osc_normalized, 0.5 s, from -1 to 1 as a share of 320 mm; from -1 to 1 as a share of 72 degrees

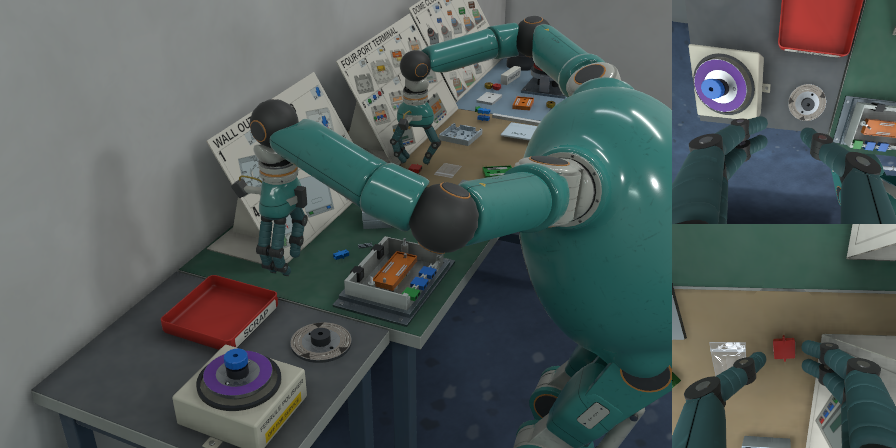R 495 -302 38, 1 0 -100, 100 1 1, 39, tips 0 -28 145, 12 27 147, -12 27 147. L 427 477 222, 0 0 -100, 0 -100 0, 36, tips 0 27 146, 12 -26 147, -12 -26 147. Base. Camera -175 1494 955, 39 -78 -50, -91 -42 -5

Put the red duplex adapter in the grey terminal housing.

[0.001, -0.003, -0.048, 0.000, 0.000, 0.003, 0.39, 0.000, 0.000, 0.000, 0.000, 0.000, 0.000, 0.000, 0.000, 0.000, 0.000, 0.000, 0.000, 0.000, 0.000, 0.000, 0.43, 0.000, 0.000, 0.000, 0.000, 0.000, 0.000, 0.000, 0.000, 0.000, 0.000, 0.000, 0.000]
